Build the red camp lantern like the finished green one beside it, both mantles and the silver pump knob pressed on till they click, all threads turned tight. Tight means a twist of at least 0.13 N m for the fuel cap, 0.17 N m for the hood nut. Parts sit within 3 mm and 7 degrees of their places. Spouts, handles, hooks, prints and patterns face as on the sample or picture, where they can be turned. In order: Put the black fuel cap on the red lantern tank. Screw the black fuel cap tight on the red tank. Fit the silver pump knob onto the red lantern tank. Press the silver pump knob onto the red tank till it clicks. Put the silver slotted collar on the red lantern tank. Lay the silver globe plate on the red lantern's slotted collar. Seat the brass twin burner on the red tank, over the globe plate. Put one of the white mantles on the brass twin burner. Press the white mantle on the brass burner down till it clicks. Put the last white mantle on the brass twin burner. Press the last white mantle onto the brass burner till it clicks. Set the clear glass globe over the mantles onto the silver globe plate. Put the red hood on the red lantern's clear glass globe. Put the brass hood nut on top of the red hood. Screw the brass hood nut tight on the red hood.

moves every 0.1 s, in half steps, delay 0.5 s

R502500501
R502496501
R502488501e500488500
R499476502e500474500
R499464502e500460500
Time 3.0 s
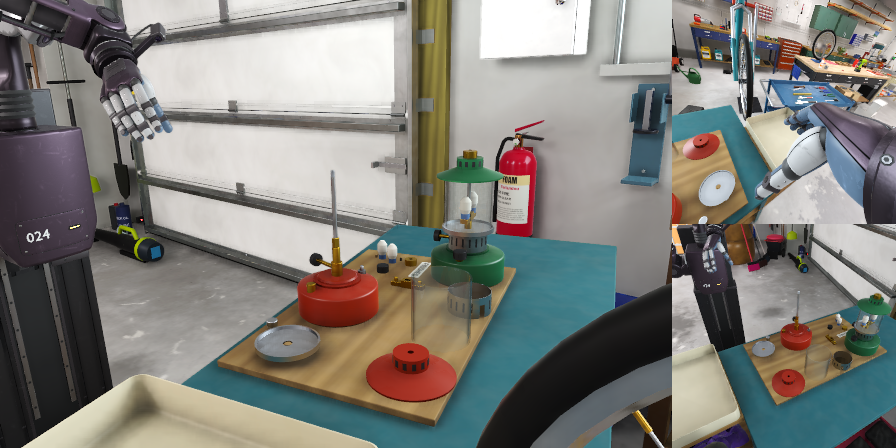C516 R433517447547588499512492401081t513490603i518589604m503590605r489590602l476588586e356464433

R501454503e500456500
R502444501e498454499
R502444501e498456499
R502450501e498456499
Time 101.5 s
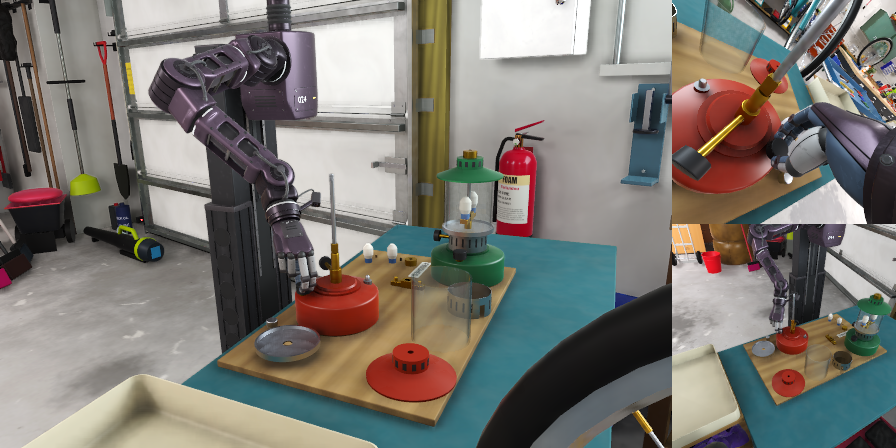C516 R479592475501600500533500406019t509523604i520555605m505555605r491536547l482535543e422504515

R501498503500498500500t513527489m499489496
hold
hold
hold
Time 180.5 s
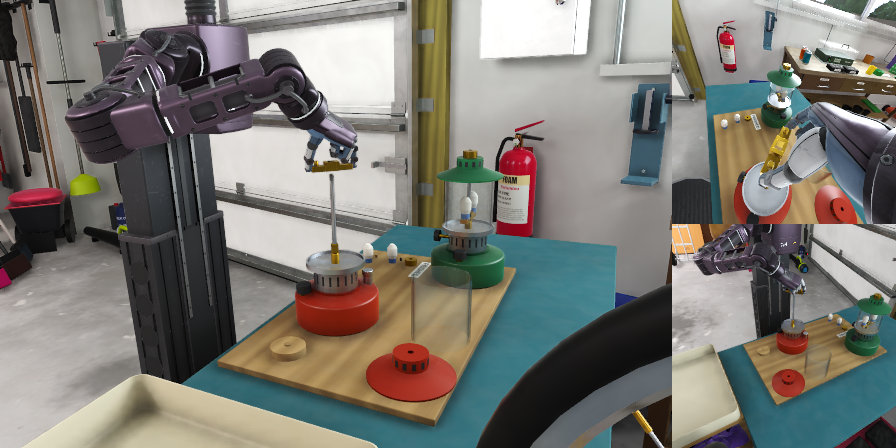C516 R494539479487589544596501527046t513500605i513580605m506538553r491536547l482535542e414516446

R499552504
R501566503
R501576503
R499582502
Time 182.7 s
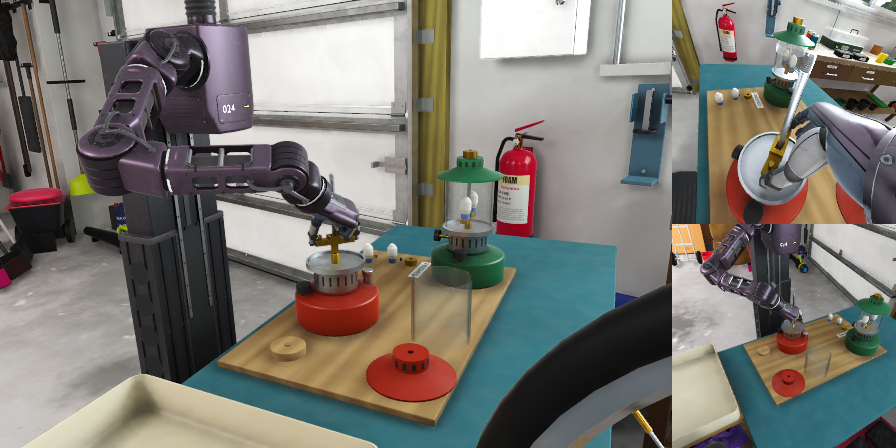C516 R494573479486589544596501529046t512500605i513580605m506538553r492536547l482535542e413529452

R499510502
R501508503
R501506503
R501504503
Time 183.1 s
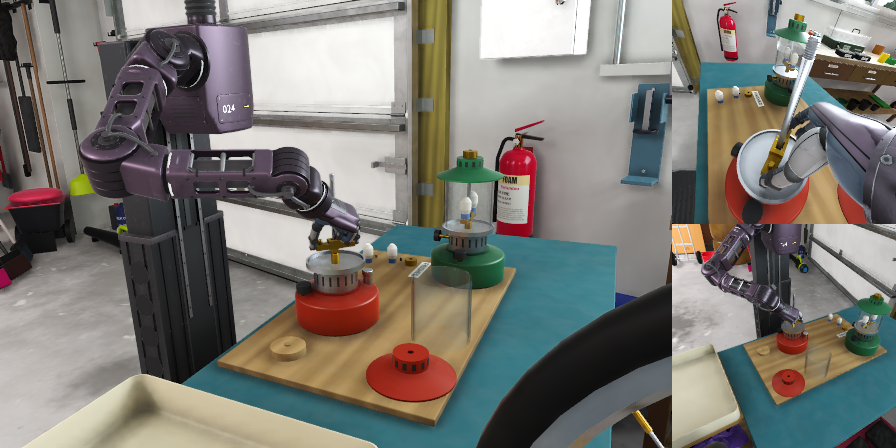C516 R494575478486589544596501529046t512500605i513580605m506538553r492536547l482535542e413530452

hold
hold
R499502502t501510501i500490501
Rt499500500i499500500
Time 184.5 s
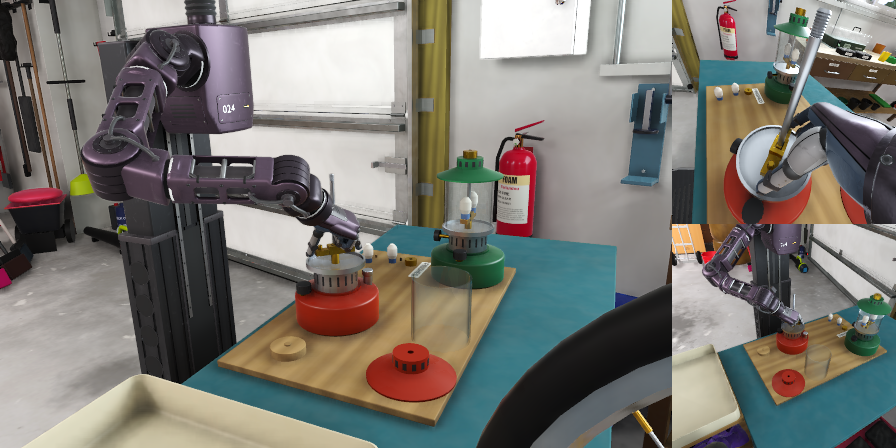C516 R494577478486589544596501529056t513492604i513584605m506537557r492534550l482533545e413531453

Ri500501500l500500501
R500498500t500507501i500495501
R502488494t500513501i500488501
R507472486t500512500i500487500
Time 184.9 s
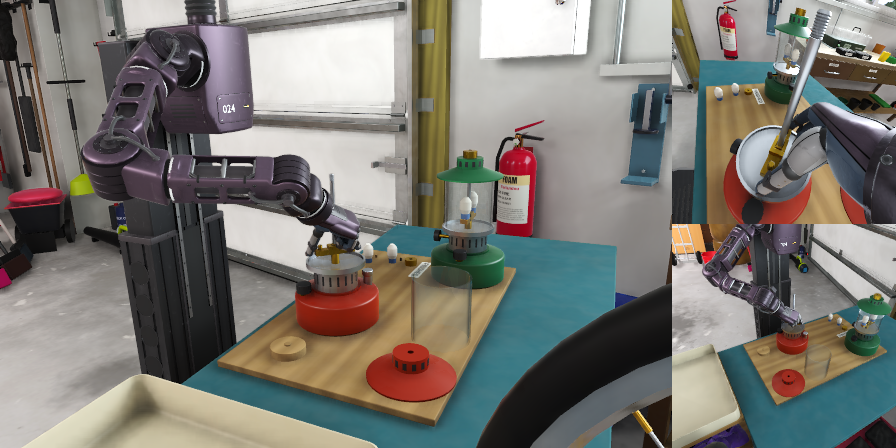C516 R494577478486589544596501529056t513492604i513585605m506536562r492534554l482532549e413531453

R516456475498500499500t500503500i500496500
R531442468495500497500t499505501i500494502m500500499r500500499l500501499
R555434474491498496500t498513502i500488503m500500497r500500497l501500498
R574434493486496496500t500519501i501483501e570476495
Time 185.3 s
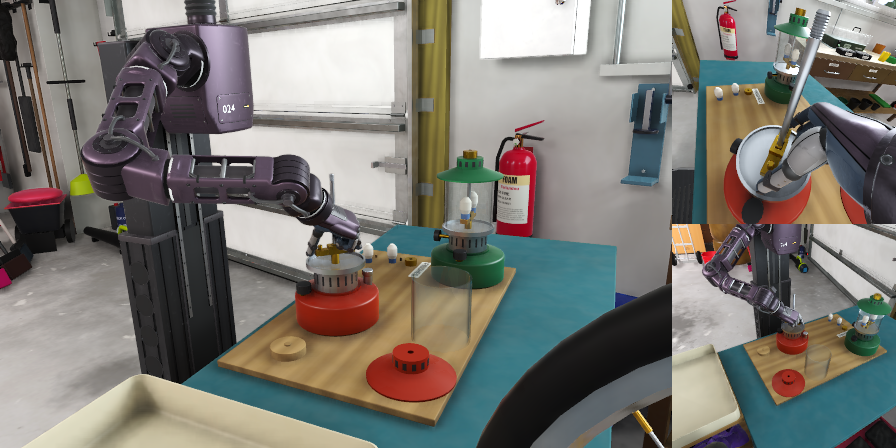C516 R494576477486589544596501529047t513499605i513581605m506536562r492534556l482532550e413531453

R573444531482494495500t501516500i501485499m500500497l501500498
R557456563483494493500t500490499i499512498m499500500l500500499
R529476555489496495500t500497499i499506499m500500503r500500503l500500502
R508492524t499493499i499495499r500500503
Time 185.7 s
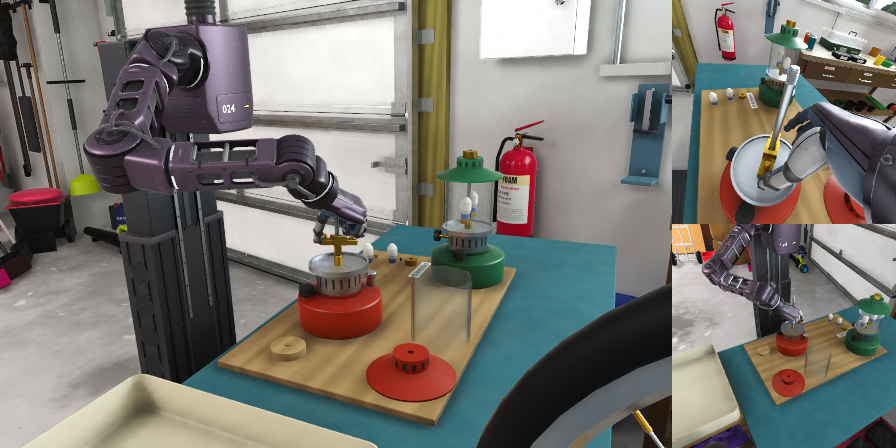C516 R502565472487591540595500530036t513506606i513572607m506536561r492534554l482533549e418527451

Rt500506499i501480498m500500501r500500501l500500501
R499500502t500501499i500501499m500500501r500500501l500500501
Rt500503500i500501500
Rt500504500i500502500
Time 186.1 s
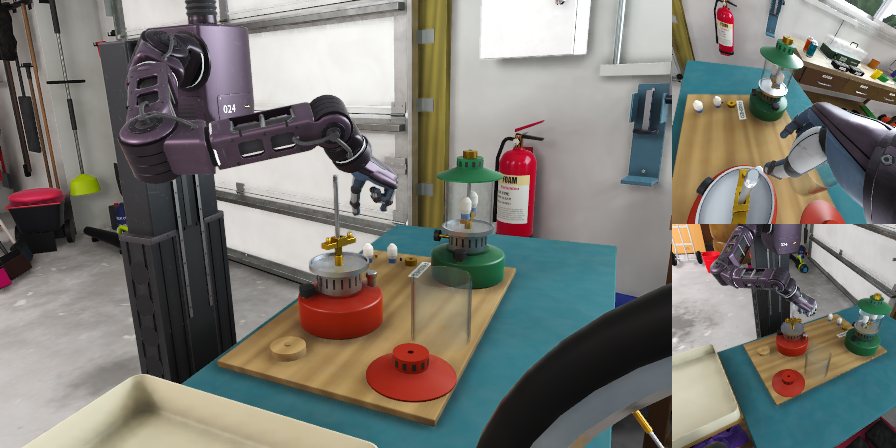C516 R512558480489594531594500533035t513507606i513573606m505536560r492534553l482533548e430525452

R498500496500504500500
R497502486502512501500t500505500
R493506474504522501500i500498500
R490508465506530502500t500508499i500492499m500500499r500500498l500501499
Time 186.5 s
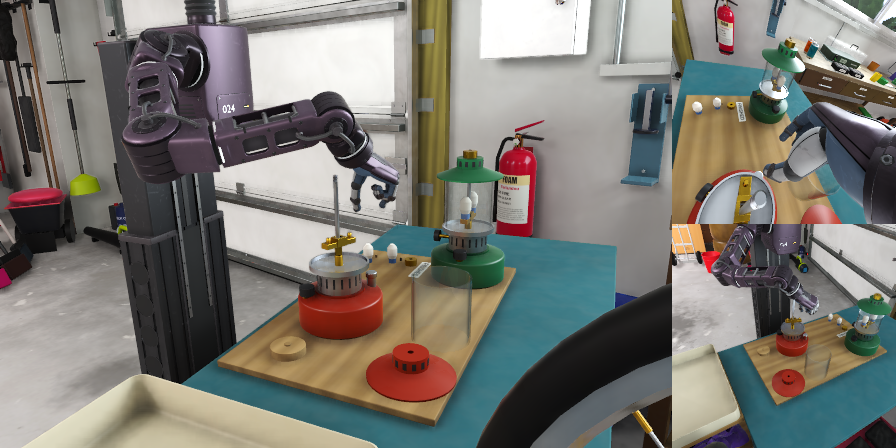C516 R512558480489594531594500533027t513511605i513564605m505536562r492534556l482532550e430525452

R485508461509534501500t500502500i500499500m500501500r500500499l500501500
R481506464509536501500
R475506469509536501500r500500501
R468506472510536499500l500499500
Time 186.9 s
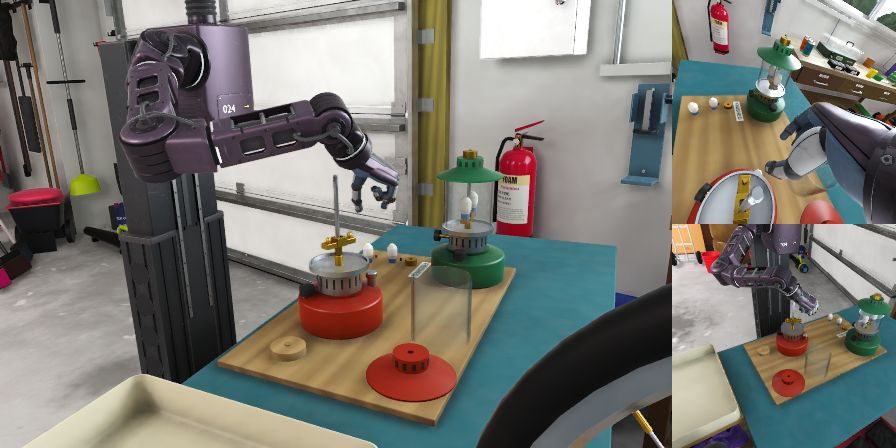C516 R512558477491594533597500526020t513516605i513561605m505536563r492534556l482532550e428525451

R460506481510536499500
R451504487510536499500m500499500
R452502497511534498500
R456502505511534498500
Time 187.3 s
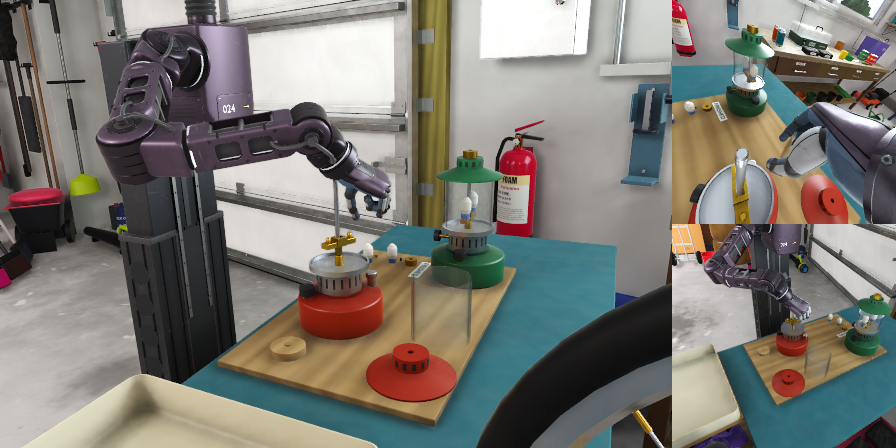C516 R507560469501591541600500498018t513518605i513560605m505537562r492534555l482533550e419524450

R466502511512534496500
R474502514512534496500
R479504517513534494500
R485504519512534493500
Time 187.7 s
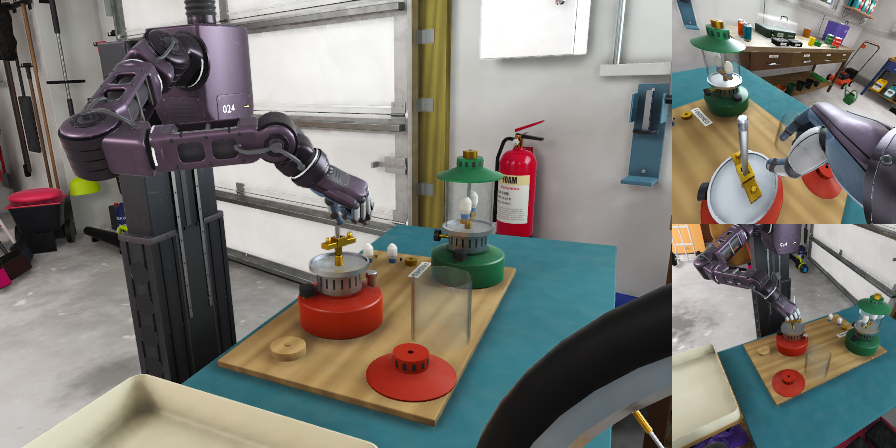C516 R499561466511588546597500476018t513518605i513560605m506536563r492534556l482532550e405521448

R490504520512534493500
R494502520512534493500
R497502519510530492500
R498502513506522494500
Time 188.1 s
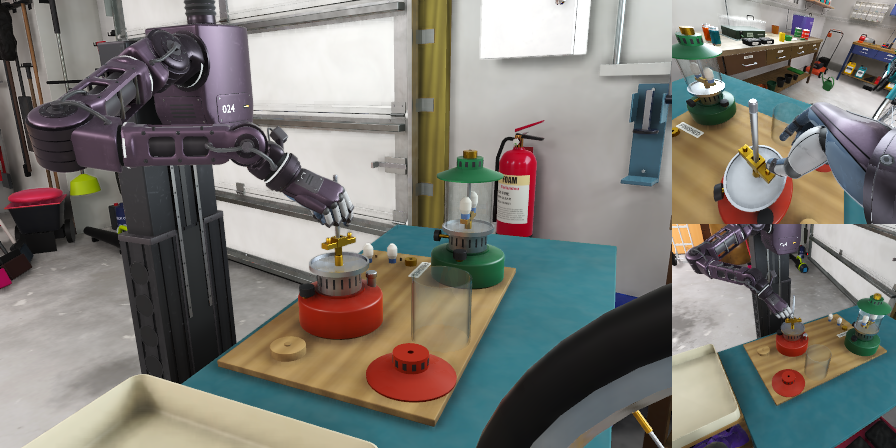C516 R494561469525584548589500454018t513518605i513560605m506536563r492534556l482532550e396519449

R499502509505512496500
R501502506501506498500
hold
R501500503500502500500
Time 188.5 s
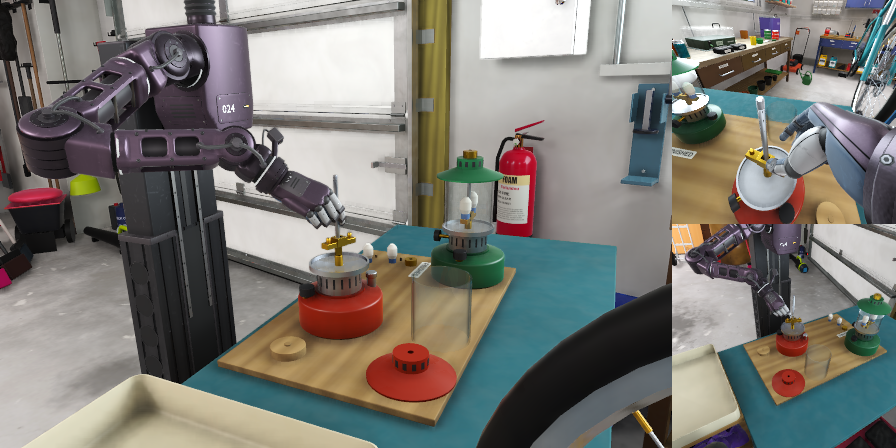C516 R493562473542578547574500433018t513518605i513560605m506536563r492534556l482532550e391523452

hold
hold
hold
hold
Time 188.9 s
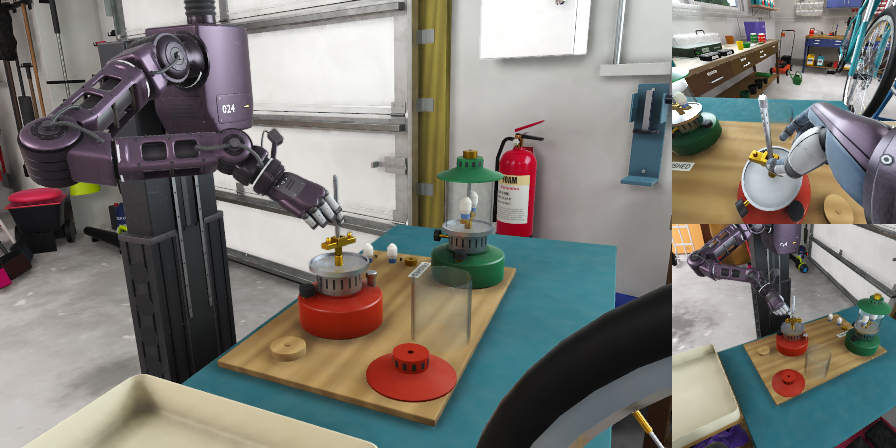C516 R493562473545577546572500430018t513518605i513560605m506536563r492534556l482532550e391525453

hold
R502500501
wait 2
R504508505
R507518507e505510503
R509524508500502500500
R509526508
R508528510
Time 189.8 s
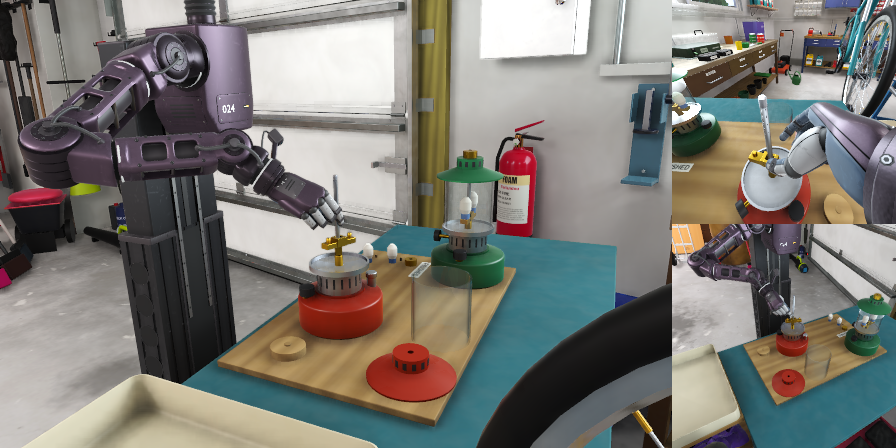C516 R493562473545577546571500430018t513518605i513560605m506536563r492534556l482532550e390525454

R506526509
R506524509
R507520507
R504512505
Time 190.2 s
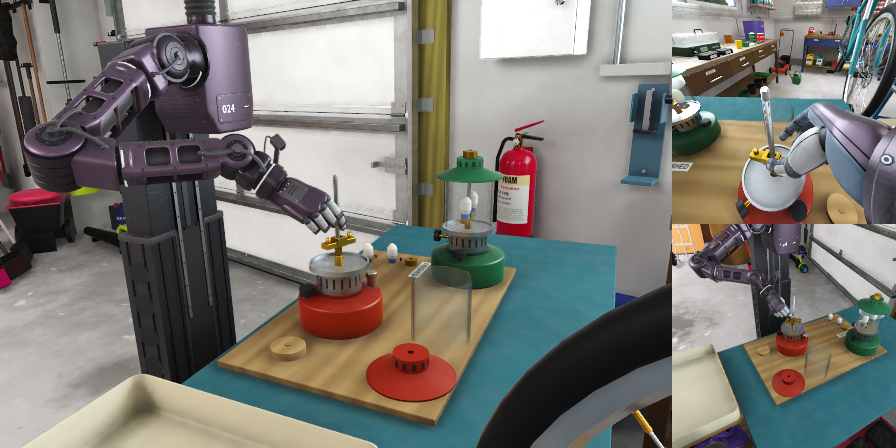C516 R494566474546577545571500429018t513518605i513560605m506536563r492534556l482532550e392529455

hold
hold
hold
hold
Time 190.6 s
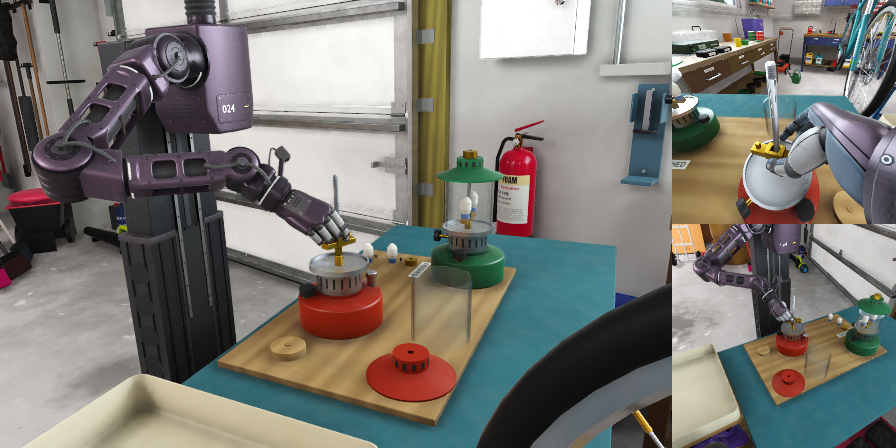C516 R495571475545577545571500429018t513518605i513560605m506536563r492534556l482532550e393533457

Rt500506500i500496500
hold
Rt500506500i500496500
Rt500505500i500496500
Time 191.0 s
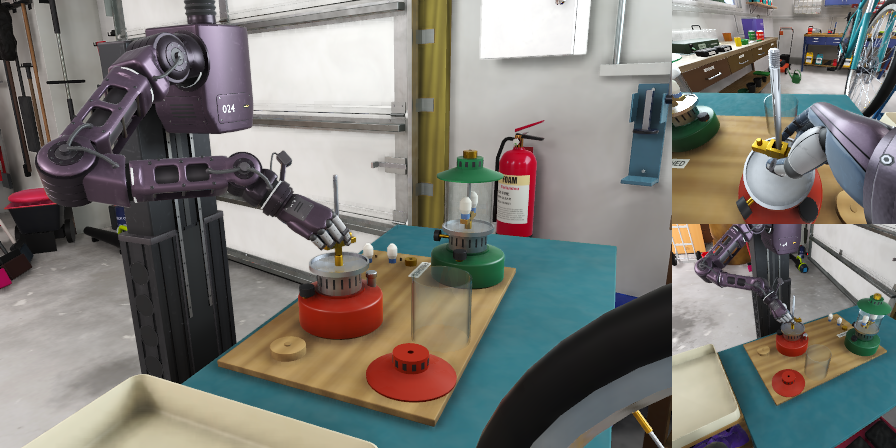C516 R495572475546577545571500429018t513518605i513560605m506536562r492534556l482532550e393534457

Rt500505500i500496500
Rt500505500i500495500
Rt500500499i500495500
Rt500507497i500494498m500500499r500500499
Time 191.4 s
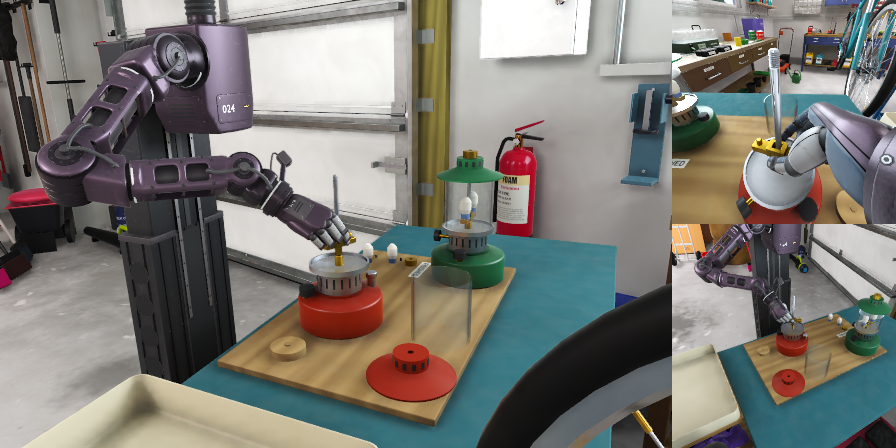C516 R495572475545577545571500429011t513523605i513557605m506536562r492534556l482532550e393534457

Rt501515495i502488495m500500498r500500498l501501498
Rt502520493i503484493m500500497r500500497
hold
Rm500500497r500500498l500500498
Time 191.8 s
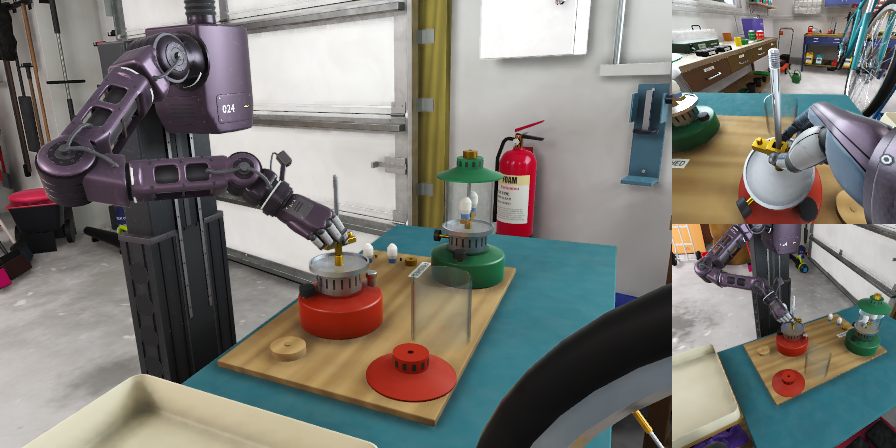C516 R495572475546577545571500429007t513526605i513553606m506536562r492534556l482532550e393534457

Rm500500497r500500498
Rr500500498l500500498
Rm500500497r500500498l500500498
hold
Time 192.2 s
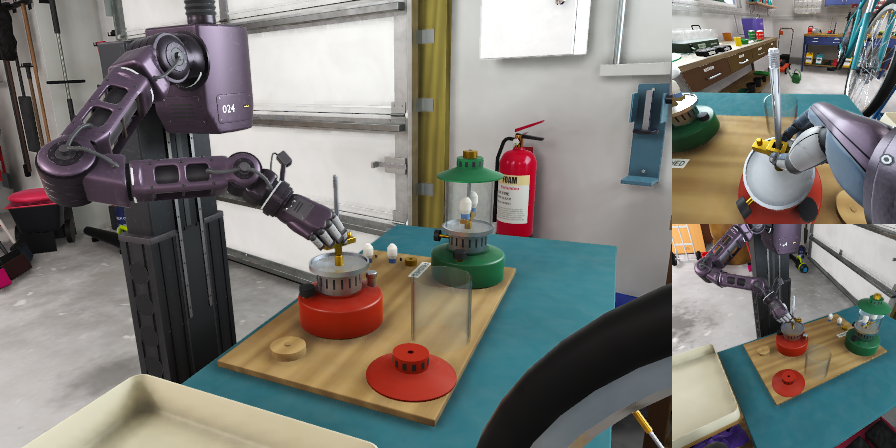C516 R495572475545577545571500429005t513527604i513552605m506536559r492534553l482533548e393534457

R501496503503506499500m500500497r500500498l500501498
R498494503504514498500
R498494503505524496500
R498496503502532497500m500501499r500501499l500501499
R497498505501536498500
R497500505501536498500
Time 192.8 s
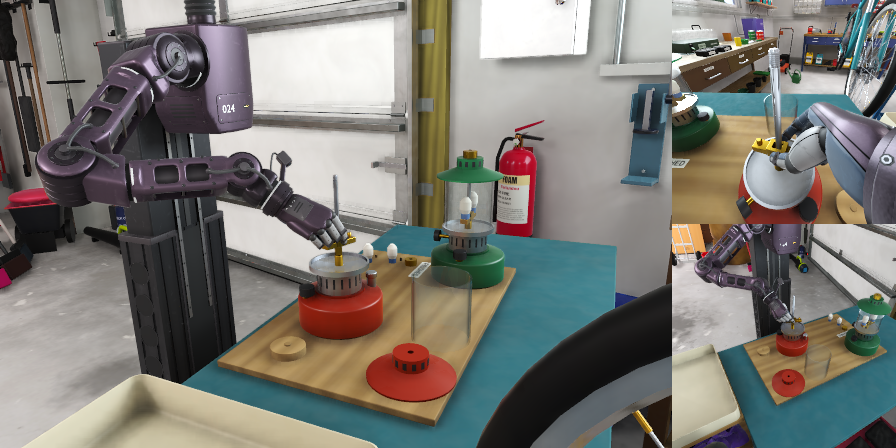C516 R495572475546576545570500428005t513527604i513552605m506536555r492534550l482534545e393534458

R499500504501536498500t502518494r499501499e507544540
R499500504501536498500
R499498504501528498500
R499500502501518498500
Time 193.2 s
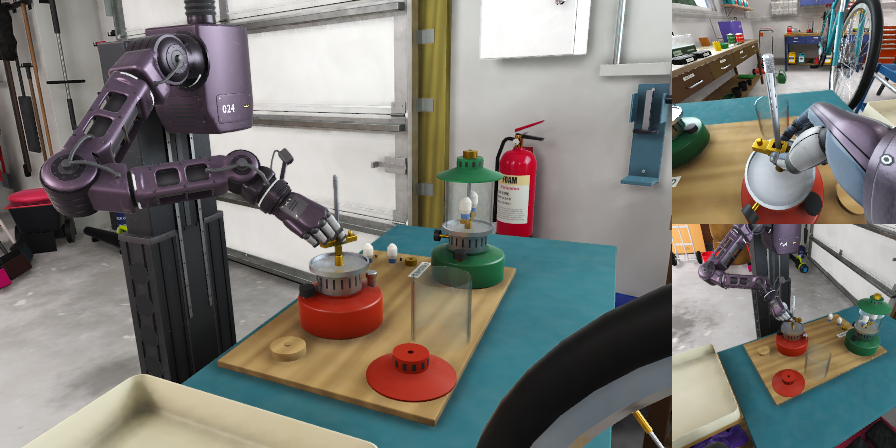C516 R495571476556574536554501416005t513527604i513552605m506537553r492534548l482535543e392542464

R499500502500510500500
R501500503500506500500
hold
hold
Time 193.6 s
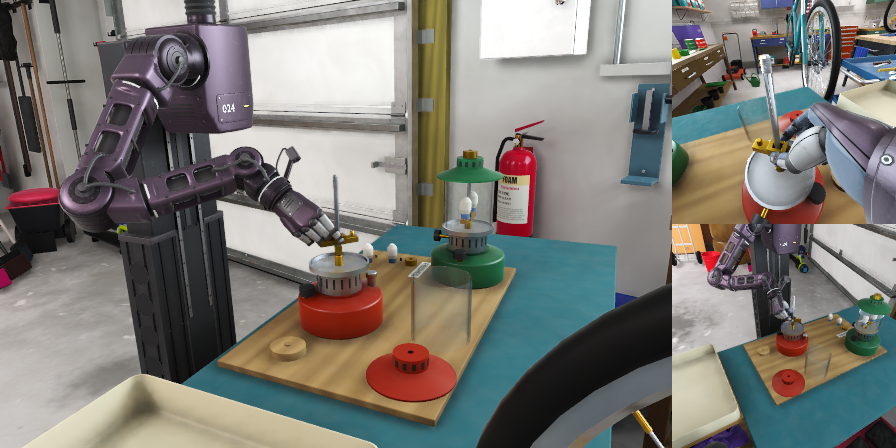C516 R495571476564573522531501405005t513527604i513552605m506537553r491535548l482535543e394550472

hold
R502500501500502500500
R501504503500504500500
R499508502500504500500
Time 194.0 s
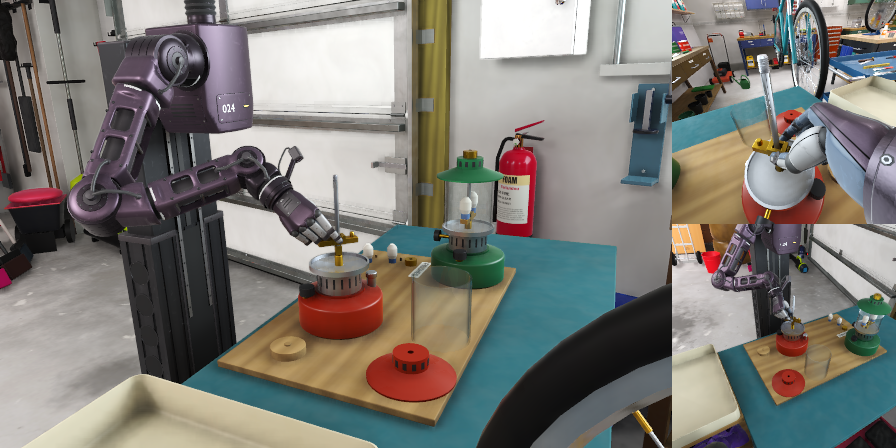C516 R494571476565573520528501404005t512527604i513552605m506537553r491535548l482535543e394552475

R499510502
R501510503
R501508503
R502508501
R502508501
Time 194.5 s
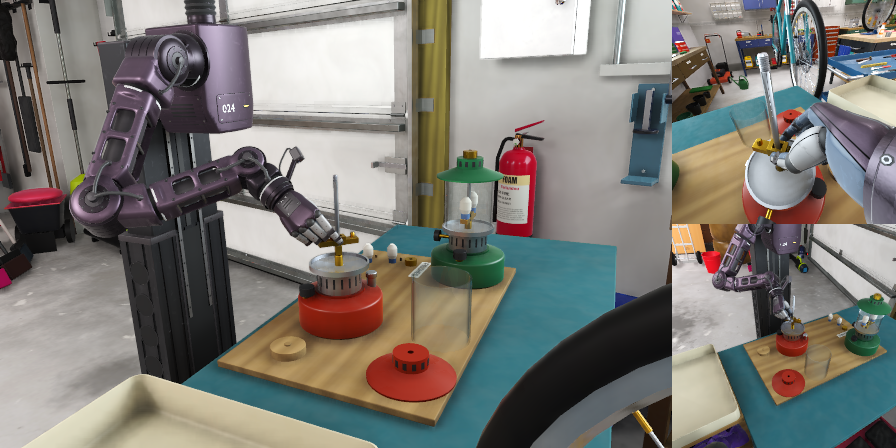C516 R494572476566573519526501403005t513527604i513552605m506537553r491535548l482535543e394553476

R501510503
R501510503
R502510501
R502508501
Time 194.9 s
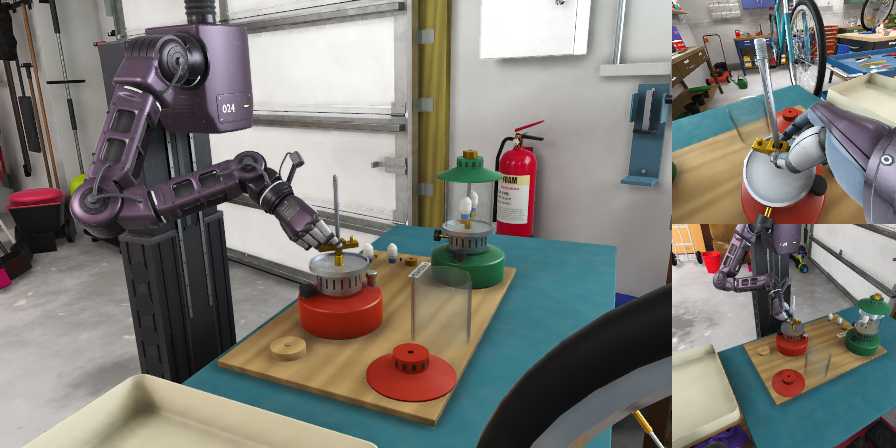C516 R494574476566573519526501403005t513527604i513552605m506537553r491535548l482535543e394554477

R499506502
hold
hold
R502500501
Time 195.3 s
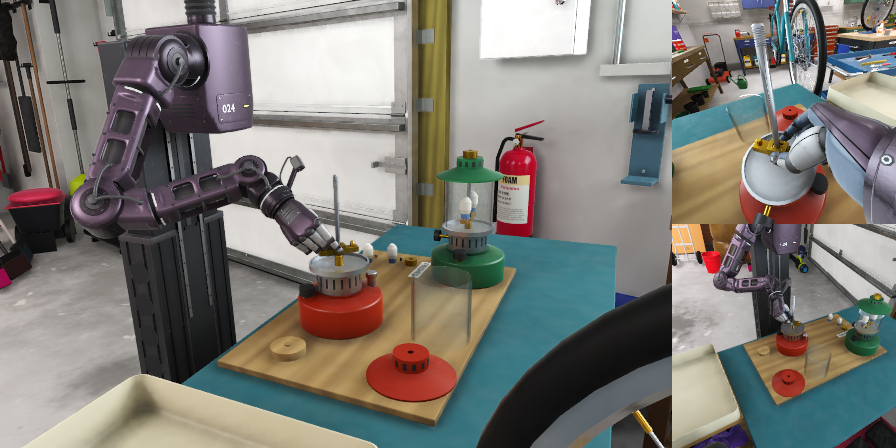C516 R494576476566573519526501403005t512527604i513552605m506537553r491535548l482535543e394554478

hold
Rt502513496i501488496r500501499
Rt501505499i501496499r500501500
Rt500499500i500501500r500499500
Rt500497500i501503500r500499500
Rt500495500i500505500
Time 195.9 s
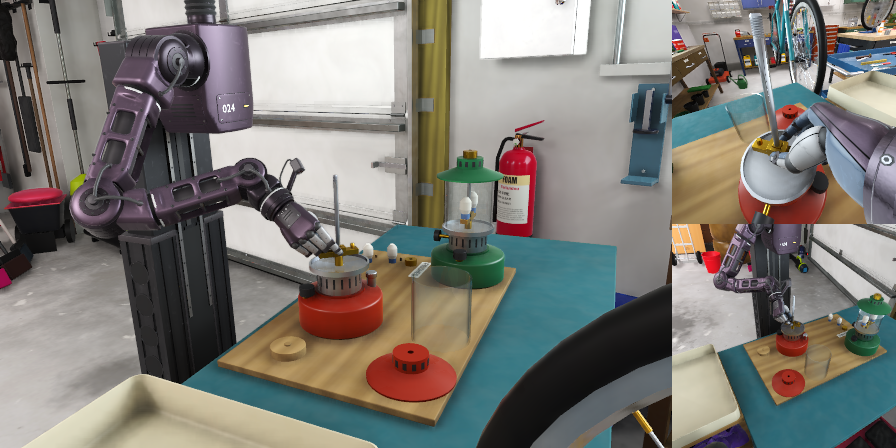C516 R494577476566573519526501403005t513527604i513552605m506537553r491535548l482535543e393554478

Rt500493500i500506500m500499504r500500503l501498502
Rt500495500i499503500m500500505r500499503l500499502
Rm500500505r500499506l500499505
Rm500500505l500499504
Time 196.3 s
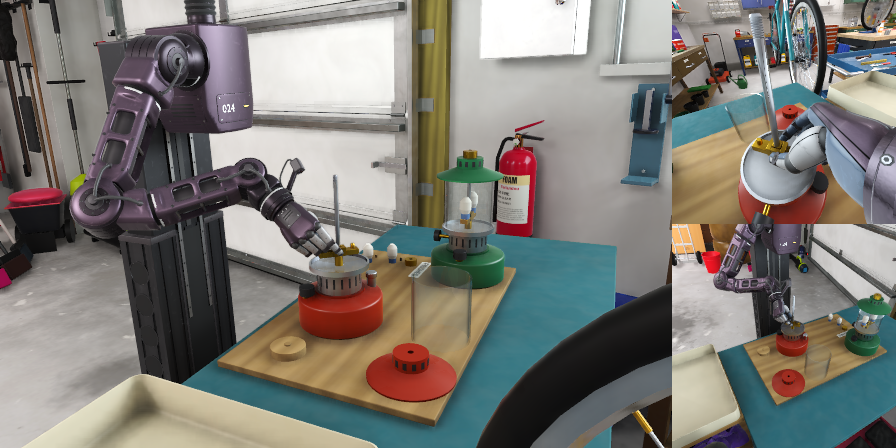C516 R494577476566573519526501403008t513525605i513554605m506537553r491535547l482535543e393554478

Rm499500504l500500503
Rm499500502r500500502
Rm500500502l501500501
Rt500501500m500500502
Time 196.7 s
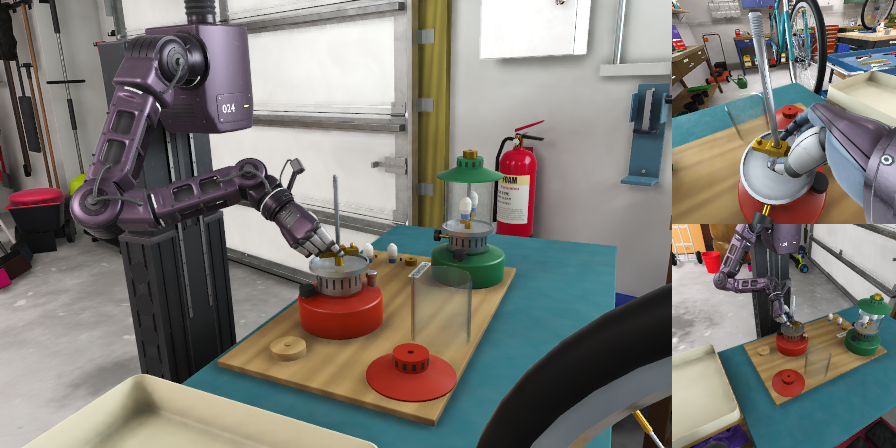C516 R494577476566573519526501403016t513519605i513559605m506537558r492534552l482534547e393554478

Rm500500502r500500501
Rl500500501
R497494501t500496500i500504500
R489482498t500496500
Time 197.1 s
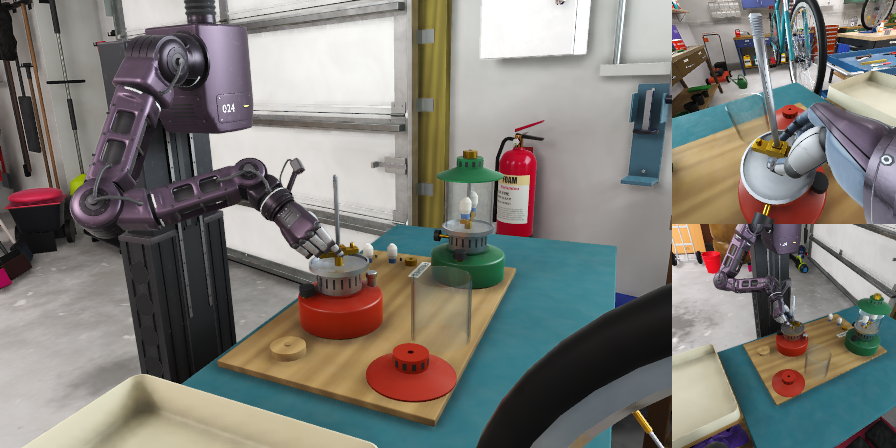C516 R494577476566573519526501403016t513519605i513559605m505536561r492534555l482533549e393554478

R480472506500496500500
R476468522501490503500e480476475
R481480547499480504500
R493502572497470508500
R504520586496464507500
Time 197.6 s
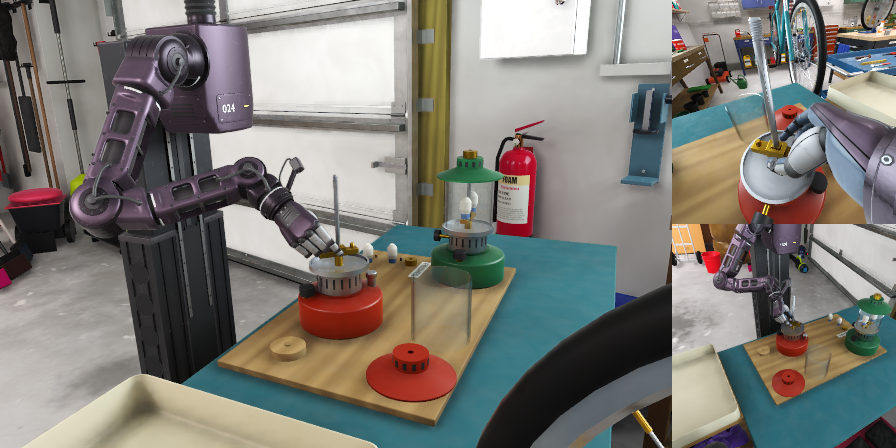C516 R493575475566573519526501403019t513517605i513562605m505536563r492534556l482533550e392553477

R507524591496462507500
R507526591495462508500
R506524590495462508500e526512505
R505526587495462508500e527512506
